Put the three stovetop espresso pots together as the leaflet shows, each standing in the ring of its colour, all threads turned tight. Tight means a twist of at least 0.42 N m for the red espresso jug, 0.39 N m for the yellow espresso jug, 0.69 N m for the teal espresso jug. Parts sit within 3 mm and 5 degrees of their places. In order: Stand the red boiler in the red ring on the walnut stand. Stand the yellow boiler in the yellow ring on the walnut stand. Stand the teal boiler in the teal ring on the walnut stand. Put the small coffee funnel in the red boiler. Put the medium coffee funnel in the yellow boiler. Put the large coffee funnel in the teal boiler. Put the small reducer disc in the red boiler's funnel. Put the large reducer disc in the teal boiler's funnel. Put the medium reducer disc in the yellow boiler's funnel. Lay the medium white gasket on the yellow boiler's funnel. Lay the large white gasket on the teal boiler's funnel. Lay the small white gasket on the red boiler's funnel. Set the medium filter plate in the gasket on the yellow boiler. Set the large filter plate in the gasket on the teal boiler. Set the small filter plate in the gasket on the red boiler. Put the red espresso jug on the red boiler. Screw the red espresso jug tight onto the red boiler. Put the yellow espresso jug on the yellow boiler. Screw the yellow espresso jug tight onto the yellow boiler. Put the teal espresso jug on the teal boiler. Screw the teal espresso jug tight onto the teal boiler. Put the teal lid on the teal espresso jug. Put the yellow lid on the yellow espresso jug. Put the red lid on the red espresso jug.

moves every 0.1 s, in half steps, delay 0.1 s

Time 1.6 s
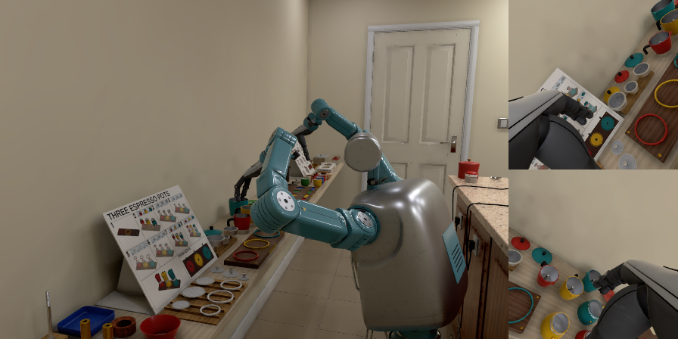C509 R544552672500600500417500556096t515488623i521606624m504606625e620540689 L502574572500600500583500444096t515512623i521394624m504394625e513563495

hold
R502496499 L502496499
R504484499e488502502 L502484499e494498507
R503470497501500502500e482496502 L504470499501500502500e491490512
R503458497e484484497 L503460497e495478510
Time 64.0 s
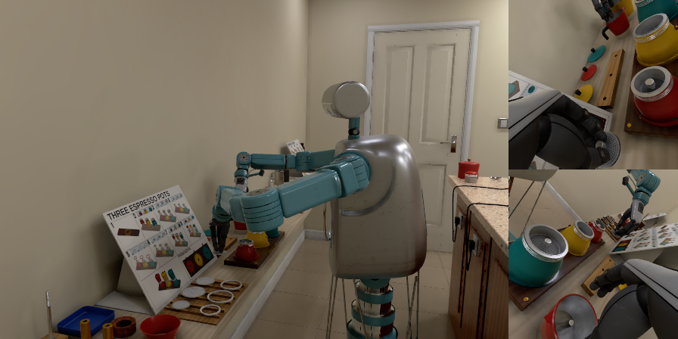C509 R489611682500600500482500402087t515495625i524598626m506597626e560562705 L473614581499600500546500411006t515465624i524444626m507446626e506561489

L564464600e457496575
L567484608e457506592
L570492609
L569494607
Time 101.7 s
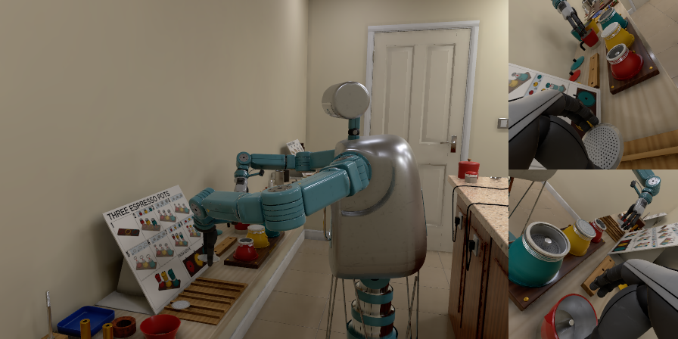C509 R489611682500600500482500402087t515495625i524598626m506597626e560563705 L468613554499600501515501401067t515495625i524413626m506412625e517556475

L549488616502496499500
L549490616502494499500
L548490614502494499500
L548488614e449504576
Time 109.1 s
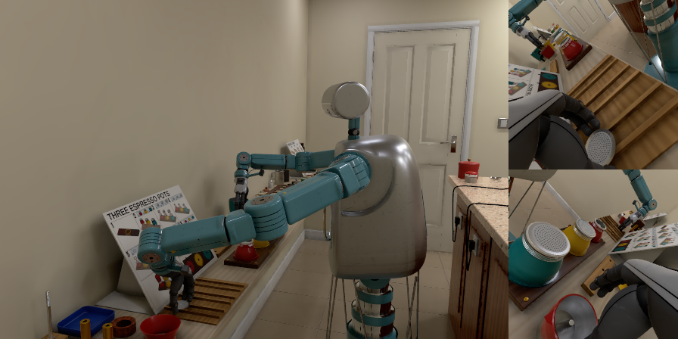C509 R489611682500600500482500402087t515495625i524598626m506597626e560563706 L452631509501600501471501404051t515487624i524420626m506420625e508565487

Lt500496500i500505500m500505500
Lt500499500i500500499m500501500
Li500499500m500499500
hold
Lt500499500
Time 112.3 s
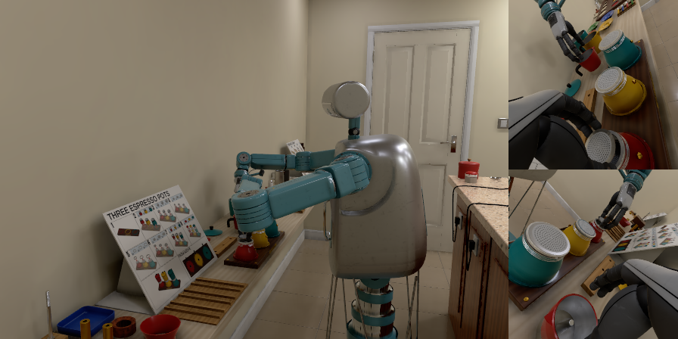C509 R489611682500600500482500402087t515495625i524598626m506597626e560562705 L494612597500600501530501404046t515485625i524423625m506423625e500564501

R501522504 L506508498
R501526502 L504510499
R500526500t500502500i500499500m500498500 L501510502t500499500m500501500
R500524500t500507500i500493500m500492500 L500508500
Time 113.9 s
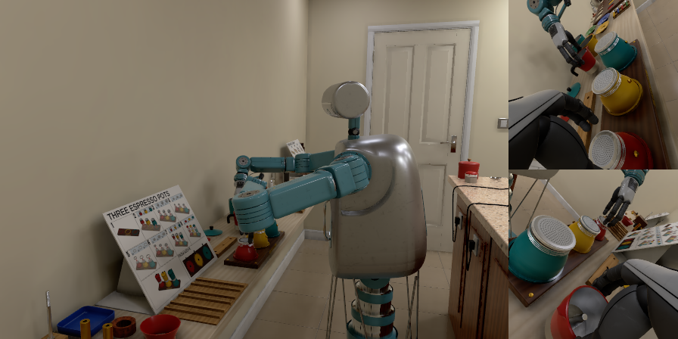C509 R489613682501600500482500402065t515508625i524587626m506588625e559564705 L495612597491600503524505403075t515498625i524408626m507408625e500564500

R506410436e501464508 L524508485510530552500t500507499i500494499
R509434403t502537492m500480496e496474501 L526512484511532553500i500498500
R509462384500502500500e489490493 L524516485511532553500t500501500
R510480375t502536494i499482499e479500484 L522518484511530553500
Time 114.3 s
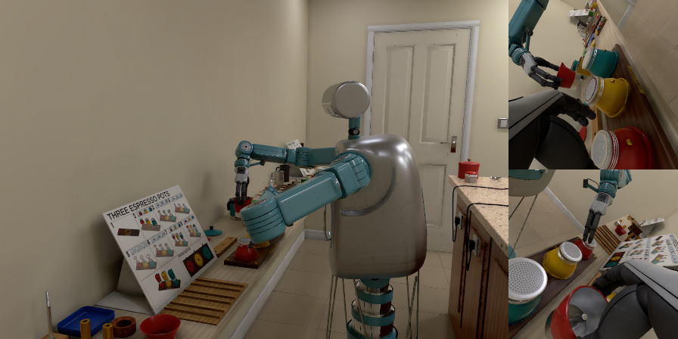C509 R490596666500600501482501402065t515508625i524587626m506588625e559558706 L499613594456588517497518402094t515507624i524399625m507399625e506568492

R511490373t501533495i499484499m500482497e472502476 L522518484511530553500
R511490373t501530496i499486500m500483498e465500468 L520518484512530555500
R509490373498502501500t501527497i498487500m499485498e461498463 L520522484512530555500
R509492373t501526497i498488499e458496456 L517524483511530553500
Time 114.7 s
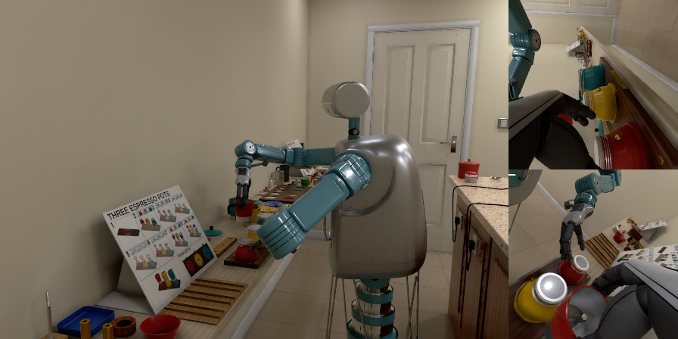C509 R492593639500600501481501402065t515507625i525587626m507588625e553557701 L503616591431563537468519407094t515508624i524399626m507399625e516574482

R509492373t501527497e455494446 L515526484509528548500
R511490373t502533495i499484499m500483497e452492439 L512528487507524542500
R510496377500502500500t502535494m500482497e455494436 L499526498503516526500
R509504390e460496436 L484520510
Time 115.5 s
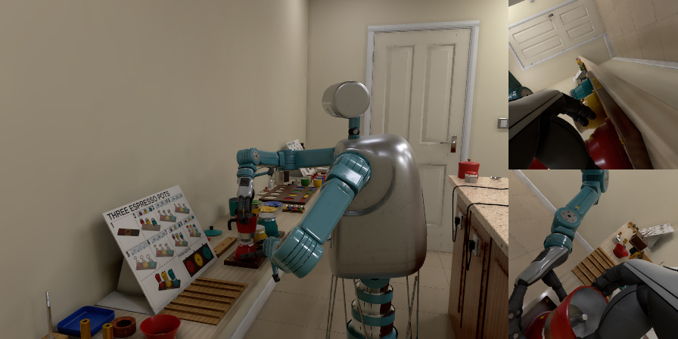C509 R495596598501600501480501402065t515507625i524587626m506588625e537557679 L499625594424534555444510418091t515506624i524400626m507400625e527584479

Rt501531495i498485499m500483497 L481506513t500495500i500504500m500505500
Rt501530496i498486499m501484497 L493504505t500495500i500504500m500505500
Rt501529496 L498502501t500495500i500504500m500505500
Ri499487500m500485498 L498500501t500495500i500504500m500505500
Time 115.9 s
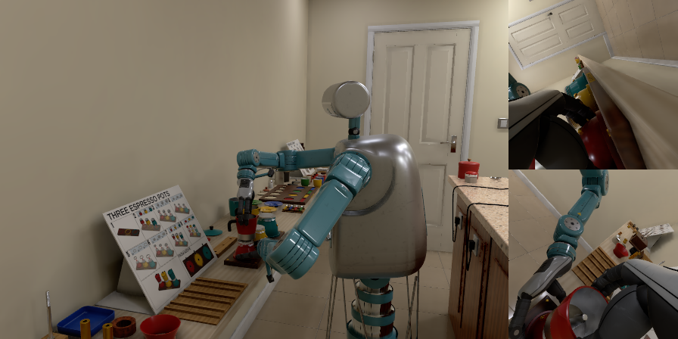C509 R495597598500600501480501402065t515507625i524587625m506588625e537558679 L495626596424534555444510417078t515499624i524406626m506407625e525586483

Rt501531495i499486499m500484497 L498500501t500495500i500504500m500505500
Ri499485499m500483497 Lt500495500i500504500m500505500
Lt500500501i500504500m500505500
Lt500501500i500499500m500505500
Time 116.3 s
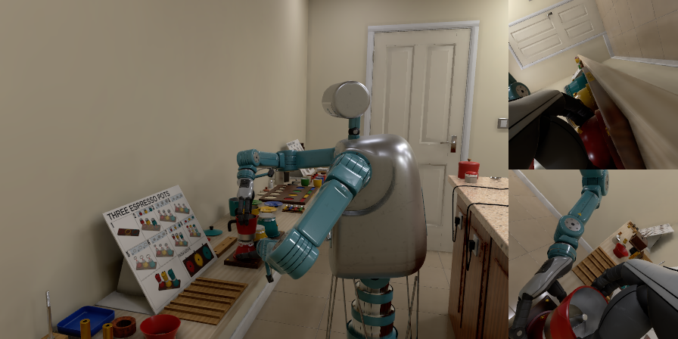C509 R495597598500600501480501402065t515507624i524587625m506588625e537558679 L495626596424534555444510417069t515496624i524410626m506413625e524586483

R500500500t501529497i498487500m500485498 Lt500491500i500503500m500503500
R499508496499500503500 Lt501474498i499510500m500509499
R498516494499500504500t501527497i498488500 Lt503460493i499518499m500516497
R499518496t501530496i498486499m500484497 Lt503458492i498520499m499519496
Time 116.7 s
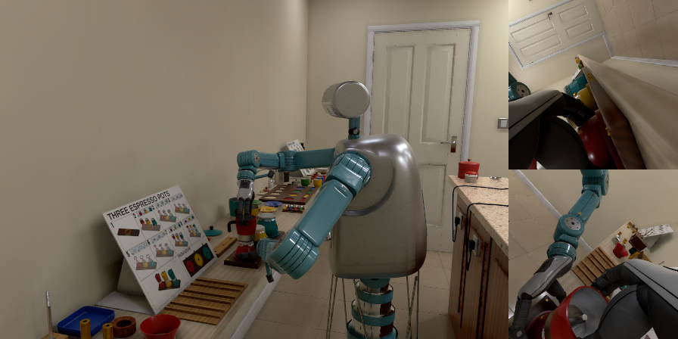C509 R495598597499600500480500402066t515507625i524587626m506588625e537558679 L495626596424534555444510417066t515494624i524411626m506414625e524586483

R499516498501498502500t502536494i498483499m500481497 Lt503458491i498522498m499520495
R500516500t502538493i498482499m500480496
R500514500 Lt504459491m500520496
R501512502
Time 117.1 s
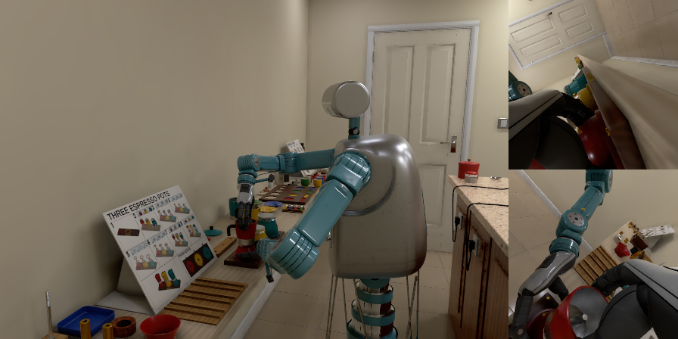C509 R494601597498600501481500402065t515507625i524587626m506588625e537560679 L495626596424534555445510417065t514493625i524411625m506415625e524586483

hold
R499510503t502536493
hold
Rt502534495i499484499m500482497
R501504502t502532495
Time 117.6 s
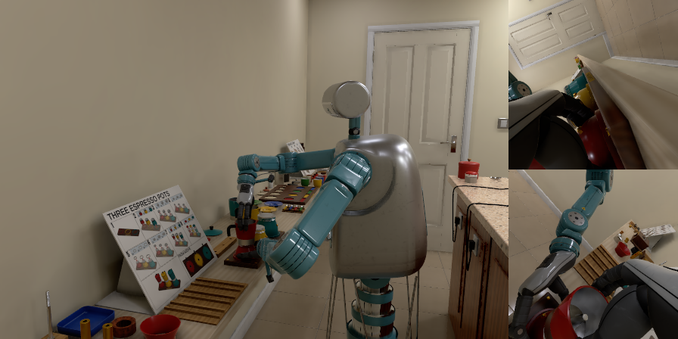C509 R494601597498600501481501402065t515508624i524587626m506588625e537560679 L495626596424534555445510417065t514493625i524411625m506415625e524586483

R501498502t502530496i499485499m500483497
R499496504t502529496i498486499m500484497
R498496507t501528496i498487499
Rt501528497m500485498
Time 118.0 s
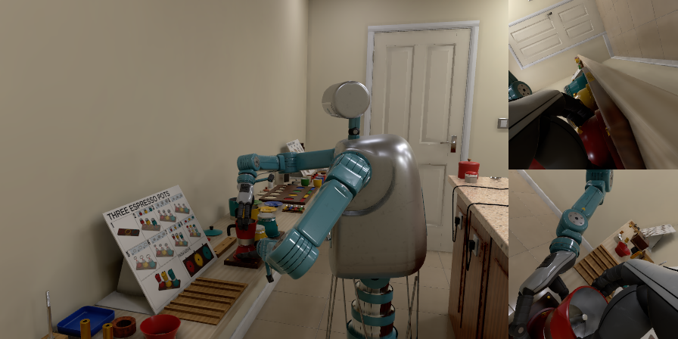C509 R494601597498600501481501402065t515507624i524587626m506588625e537560679 L495626596424534555444510417065t514493625i524411625m506415625e524586483

hold
Rt501527497i499488500
Rt501530496i499487499
R500500500t502533495i498485499m500483497
R500504500t502534495i498484499m500482497
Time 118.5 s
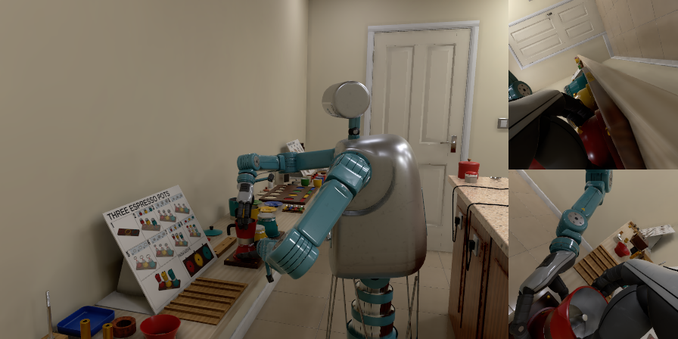C509 R494601598498600501481500402066t515507625i524587626m506588625e538560680 L495626596424534555444510417065t514493625i524411625m506415625e524586483

R499508498
R499510498
R500508500
R498506501
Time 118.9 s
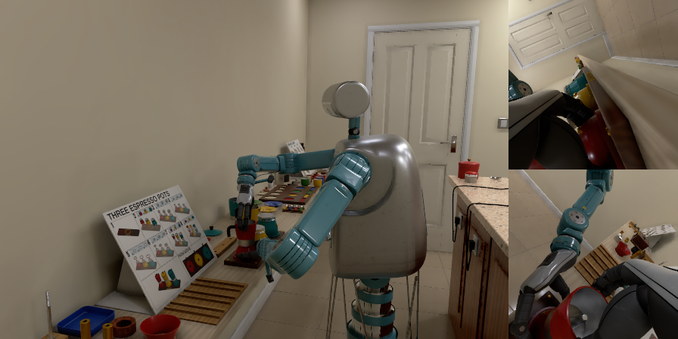C509 R494602597498600501481500402065t515507625i524587625m506587625e538561679 L495626596424534555445510417065t515493625i524411625m506415625e524586483

hold
hold
R498506501500522500500
R498506501500544500500
R498506501500568500500t501533495i498486499m501484497
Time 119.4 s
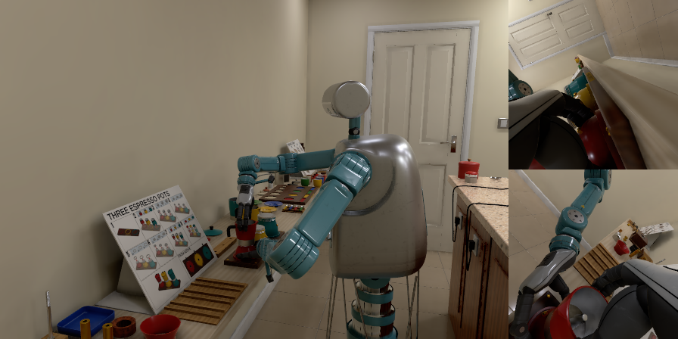C509 R494602597498600501475500403065t516507625i524586625m506587625e538561680 L495626596424534555444510417065t515493625i524411625m506415625e524586483

R498506501500586500500e502502506
R498506501500600500500
R496506501500608500500
R496506501500610500500
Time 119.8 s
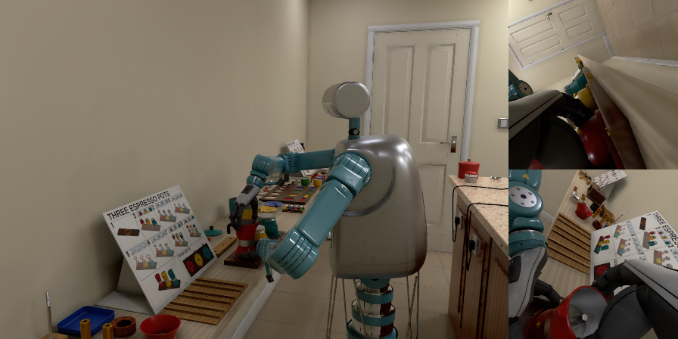C509 R494602597499600502425501434065t515507624i524586625m507587625e538560681 L495626596424534555444509417065t514493625i524412625m506415625e524586483

R496504501500612500500
R496504501500612500500t501532496e473500414
R497506503500612500500e471468410
R499506503503612501500e473436410
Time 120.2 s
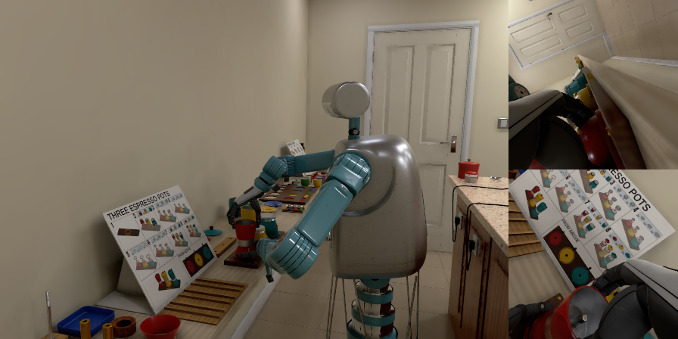C509 R494602597502600501400501509065t515506624i524586625m507587625e533562666 L495626596424534555444510417065t514493625i524412625m506415625e524586483

R499504504504612501500e481436402
R498504505502598499500t503534495e491454418
R499504504502580499500t503532496i499488500m499486498e498478437
R499502504503552501500t501514499i499495500m500493499
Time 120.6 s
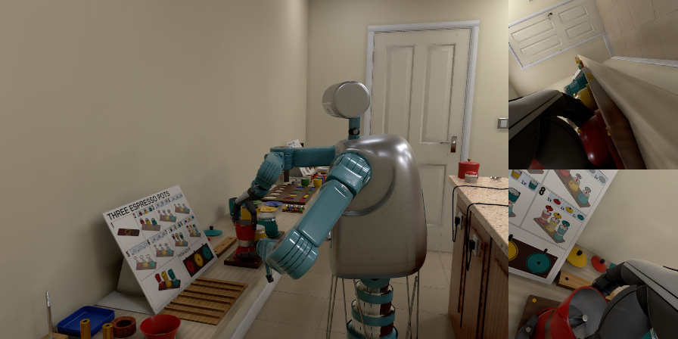C509 R494602598502600500436501577065t514506624i524586625m507587625e529550648 L495626596424534555444510417065t514493625i524412625m506415625e524586483

R498500505t500499500i499500500m501500500
R499490504501494502500t500499500i500501500m501501500
R503474501499472504500t500499500i500502500m500502500
R503468497497440503500t499500500i500503500m500503500e501464549
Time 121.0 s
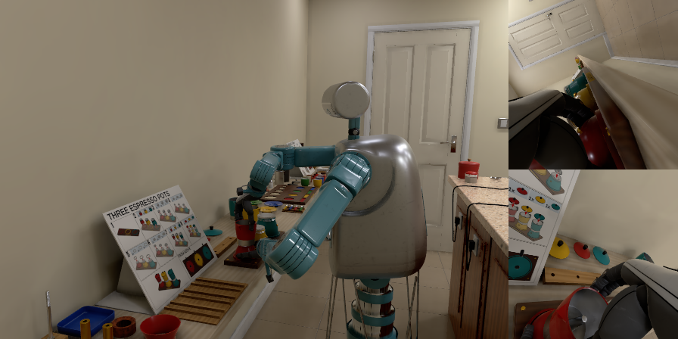C509 R494602598502600501452500588070t514503624i524587625m507588625e529549644 L495626597424534555444510417065t514493625i524412625m506415625e524586483

R504472499498408501500t499498500i500504500m500504500e505458577
R503482501500390500500t500493500i500510500m500509500e512468596
R501494502500384500500e519484604
R500498500500384500500t501496500i500505500
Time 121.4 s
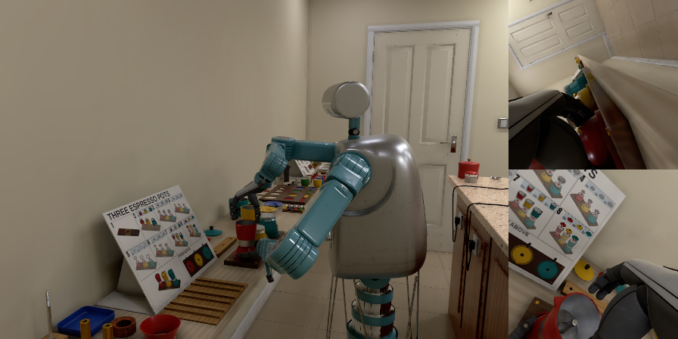C509 R494596598500600500410500544078t514500624i524593626m507593625e530541658 L495626596424534555444510417065t514493625i524412625m506415625e524586483

R502500499499384498500
R500500500499392498500e531508578
R499500503498402501500t501500500e528494560
R499500503497408499500 Lt505459491
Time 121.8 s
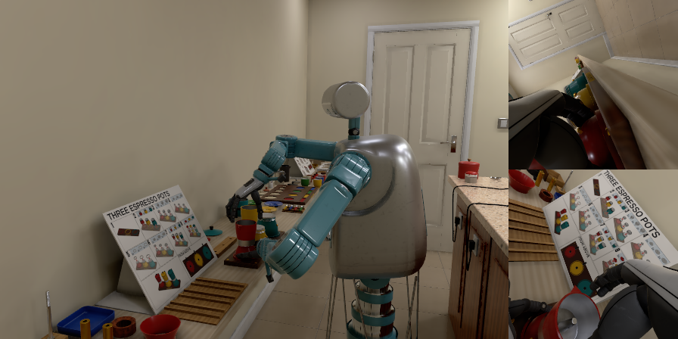C509 R494596598500600501411501454087t514495624i524598626m507598625e537541680 L495626596424534555444510417065t514493625i524411625m506415625e524586483

R498500501497412499500
R497500499497416499500
R497500499498416501500
R498500501500414500500e486560473
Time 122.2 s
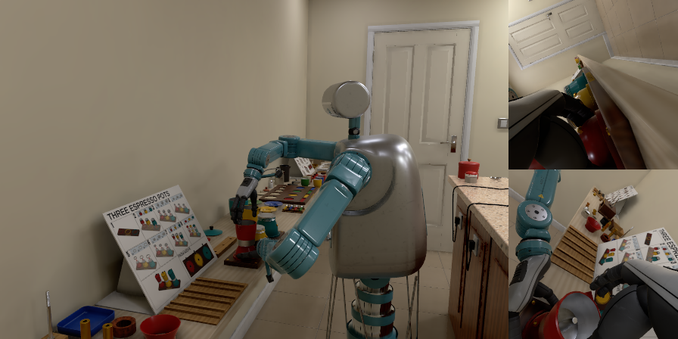C509 R494596598500600500450500413088t515495624i524598626m507598625e538543683 L495626596424534555444509417065t515493625i524411625m506415625e524586483

R498502501500412500500
R498502501500402500500
R499500498501390502500
R501502497500384500500e466484385
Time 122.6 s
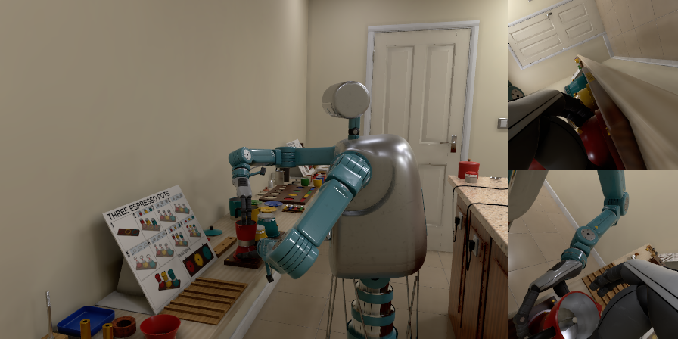C509 R494596598500600500515500401088t515495624i524598626m507598625e534554674 L495626596424534555444509417065t515493625i524411625m506415625e524586483

R499502498502386499500e476462370
R498506501503406501500
R500516500503432501500t500503500i500499500m499498500
R499528503503462503500t500508500i500494500m499492500
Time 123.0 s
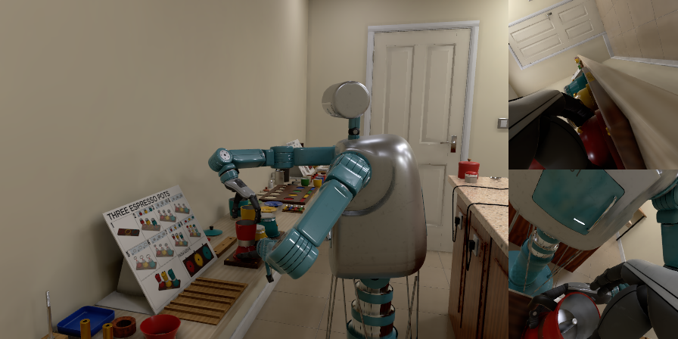C509 R494596598501600498581498442088t515495624i524598626m507598625e529550649 L495626596424534555444509417065t515493625i524411625m506415625e524586483

R498532501503486503500t500513500i500489500m500488500
R498526501t500512500i500489500m500488500
R498514501t500505500i500491500m500495500
R499506503t500510500i499497500m500495500
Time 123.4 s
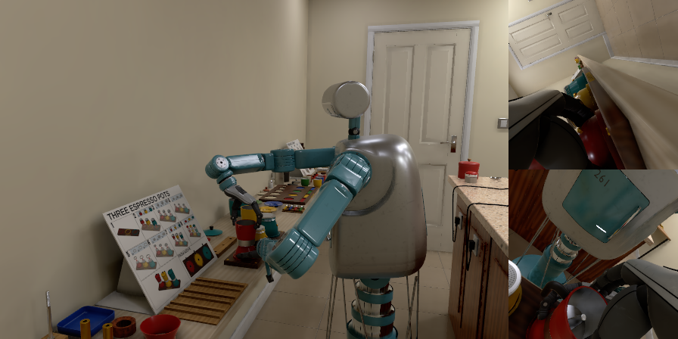C509 R494602598500600499590499457069t515505624i524589626m506589625e529552642 L495626596424534555444509417065t515493625i524411625m506415625e524586483

R499506503t501526498i499490500m500489499
Rt503541493i498483499m500482497
Ri498482499m500481496
Rt504541491i498479498m500478496
R500504500502518499500
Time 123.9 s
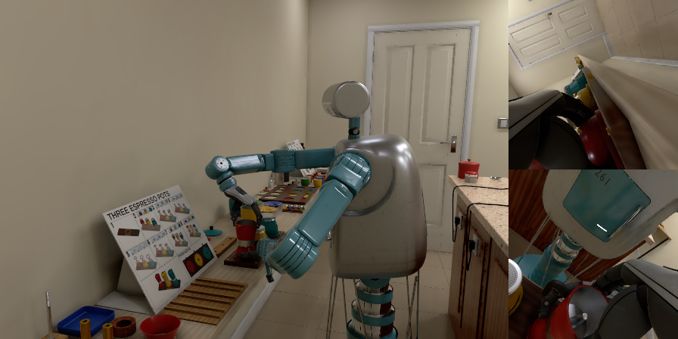C509 R494602598500600499590500457065t515508624i524588625m506588625e529552642 L495626596424534555444509417065t515493625i524411625m506415625e524586483

R500504500502540499500t504539491i499480498m500479496e502502557
R498506501500570500500t503537493i498482499m499481497
R498506501500596500500t503534494i498484499m499482497
R499506503500610500500t502529496i498486500m499485498e527504631
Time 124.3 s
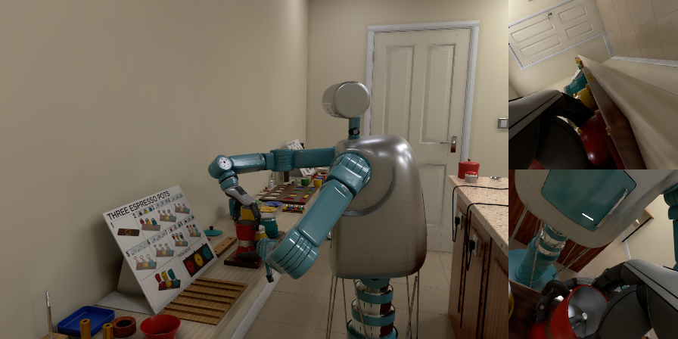C509 R494602598500600500574500433065t515508624i525588625m506588625e529553653 L495626596424534555444509417065t515493625i524411625m506415625e524586483

R499506503498614501500t502526497i499488500m500487498
R500506500498606501500t501524498e532472593
R498506501498596501500t501523498i499489500m500488499e525448563
R499506503500588500500
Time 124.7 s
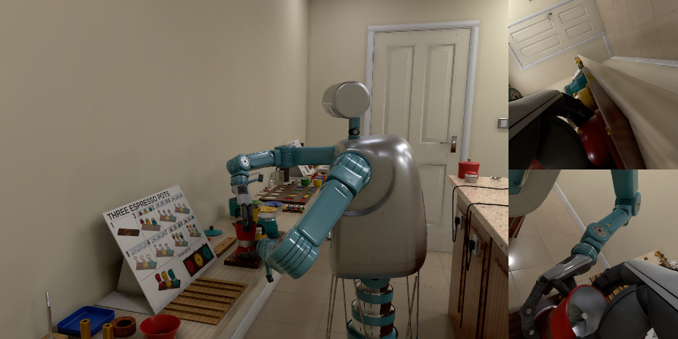C509 R494602598499600501504501400066t516507624i524588625m506588625e535550676 L495626596424534555444509417065t515493625i524412625m506415625e524586483

R501506502497580499500t502529496i498487499m500486498
R501506502497574499500t502536494i498483499m500482497
R501508502499572498500t502538493i498482499e502480499
R501508502500580500500t502537493e495530498
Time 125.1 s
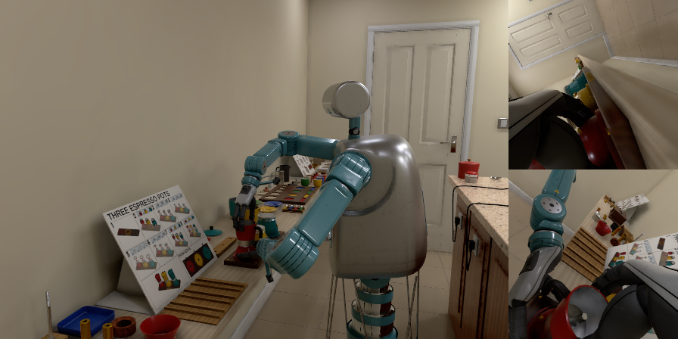C509 R494602598500600500447500415065t516507624i524587625m506587625e538537681 L495626596424534555444509417065t515493625i524412625m506415625e524586483

R499506503500590500500t503536493i498483499e488544485
R498506501500600500500
R498508501500608500500t503533495i498484500m499483498
R499508503501614502500t502531496i498486500m499485498e469508415
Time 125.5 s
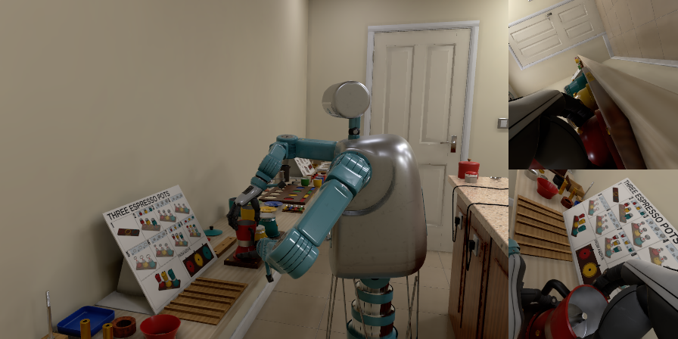C509 R494603598501600500407501464065t515507624i524587625m507587625e535542677 L495626596424534555444509417065t515493625i524412625m506415625e524586483

R499508503501614502500t502529496i499487500m500486498e472502400
R499508503502614499500t501527497i499488500m500487499e477504398
R499508503502614499500t501527497m500488499e485516401
R499508503503604501500e492524415
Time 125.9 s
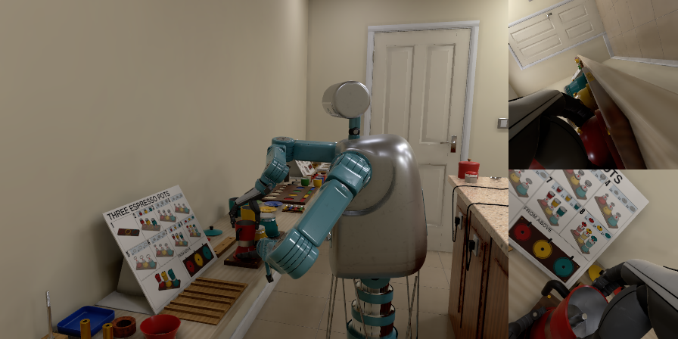C509 R494603598500600499411501545066t515507624i524587626m506587625e530543658 L495626597424534555444509417065t515493625i524412625m506415625e524586483

R501508502503584501500e499524432
R499506503500556500500t501513500i499495500m500494500
R499506504500526500500t501500500i500501500m500500501
R499494504501496502500t501499500m500501500
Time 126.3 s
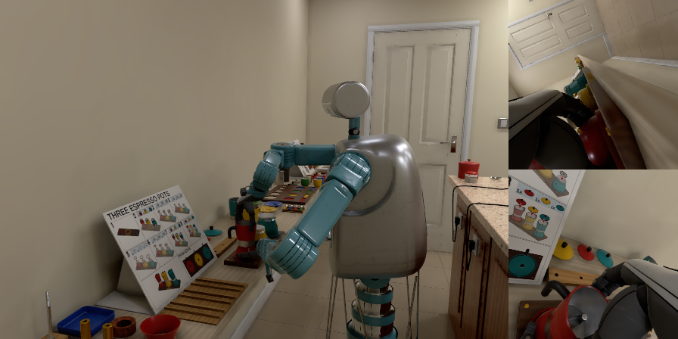C509 R494603598500600499452501588066t514506624i524587626m506587625e529547644 L495626596424534555444509417065t515493625i524412625m506415625e524586483

R498476501501474502500t500499500i500502500m500502500
R497466499500444500500t499499500i500502500m500503499
R500468500500412500500t499498500i500504500m500503500
R501480502500392500500t500492500i500509500m500508500e511464594
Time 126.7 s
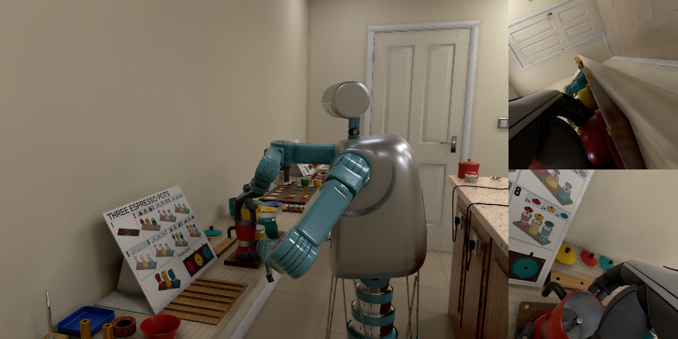C509 R494599598500600500436500577072t515502624i524589626m506589625e529544648 L495626596424534555444510417065t515493625i524412625m506415625e524586483

R503492501500386500500i500509500m500508500e518476602
R502498499499384498500t500495500i500505500e525492604
R500500500499384498500
R501502502498390501500t500501500e532506582
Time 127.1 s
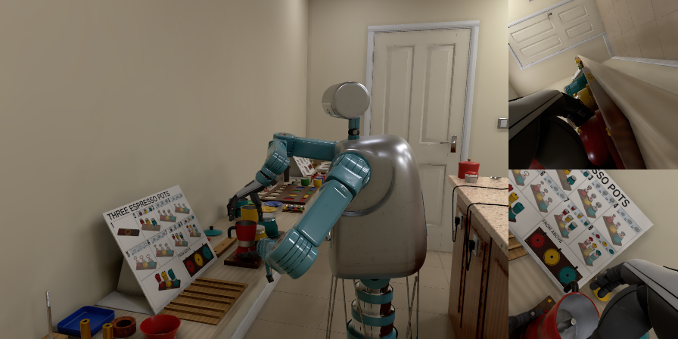C509 R494596598500600501400500505089t515495624i524599626m506597625e532539669 L495626596424534555444509417065t515493625i524412625m506415625e524586483

R501502502497400499500
R500500500497408499500e518500538
R497500499497414499500
R496500501498418501500
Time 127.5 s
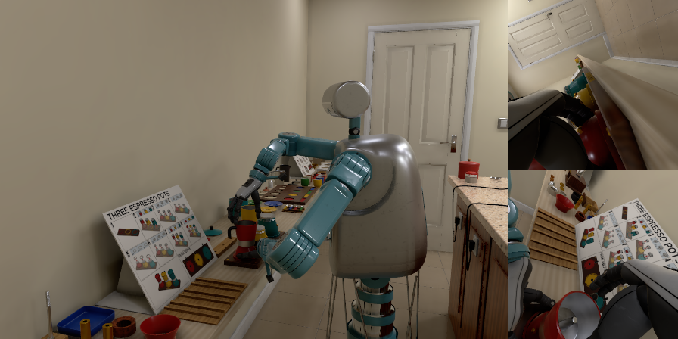C509 R495596598500600501425501434088t515496624i524598626m506598625e538540682 L495626596424534555444509417065t515493625i524412625m506415625e524586483

R498500501498420501500
R497500499500416500500e487560477
R497502499500412500500
R498502501500404500500
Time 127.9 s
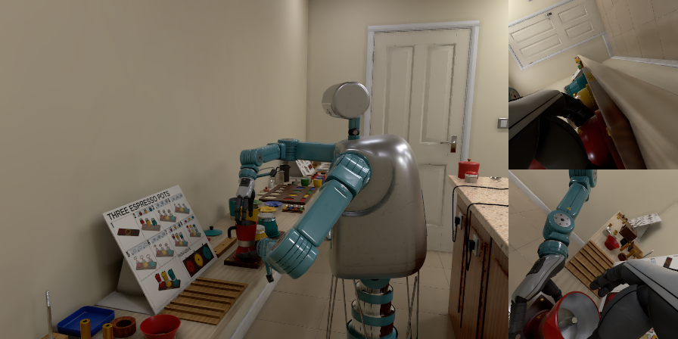C509 R494596598500600500477500403088t515496624i524598626m506598625e537548681 L495626596424534555444509417065t515493625i524412625m506415625e524586483

R498502501502394499500
R499502498502386499500e467496386
R501502497501384502500e470470372
R500504500501400502500
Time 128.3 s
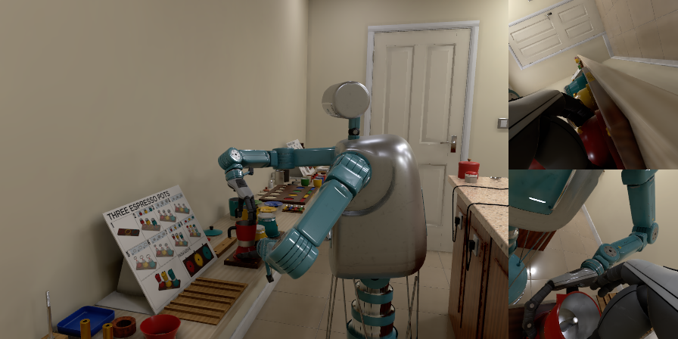C509 R494596598501600500551499414088t515496624i524598626m506598625e531553663 L495626596424534555444509417065t515493625i524412625m506415625e524586483

R498512501503426501500t500501500i499501500m500499500
R498526501503456501500t500507500i499495499m500493500
R498532501503482503500t500512500i500489500m500488500
R499528503t500512500i500489500m500488500
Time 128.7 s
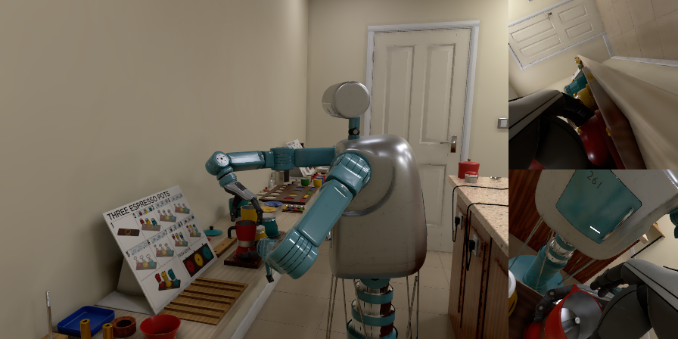C509 R494599598501600498589498455084t515498624i524598626m506596625e529551643 L495626596424534555444509417065t515493625i524411625m506415625e524586483

R499516503503500501500t500505500i500489500m500495500
R498508501t500501500i500501500m500499500
R498506501t501516499i499495500m500492499
Rt501532496i499487500m500485498
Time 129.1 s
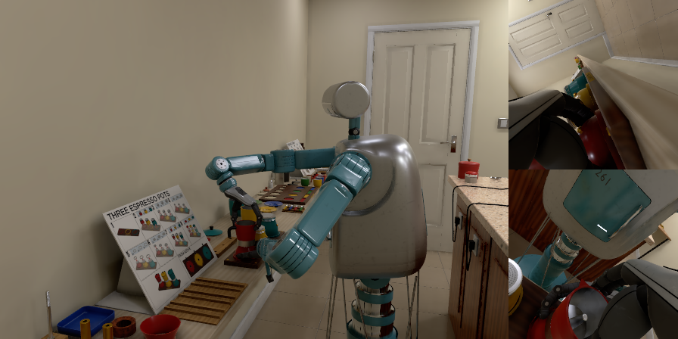C509 R494603598500600499590499457069t515505624i524588625m506589625e529552642 L495626596424534555444509417065t515493625i524412625m506415625e524586483

Rt502541492i499480499m500480497
hold
R500500500500514500500t502540491i498479498m500478496e499494520
R500502500500534500500t502538492i498480498
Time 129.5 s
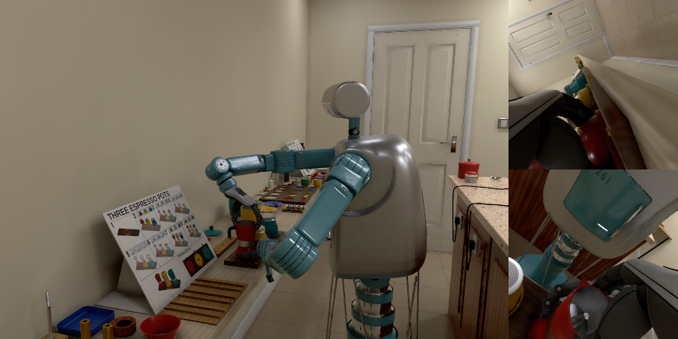C509 R494603598500600500590500455065t515508624i524587626m506588625e529552642 L495626596424534555444509417065t515493625i524412625m506415625e524586483

R500502500500562500500t503535493i498482498m500480496
R500502500500590500500t503532494i498484499m500482497e511508617
R498502501500608500500t503529496i498486499m499484498
R499502503500614500500t502526497i498488500m499486499
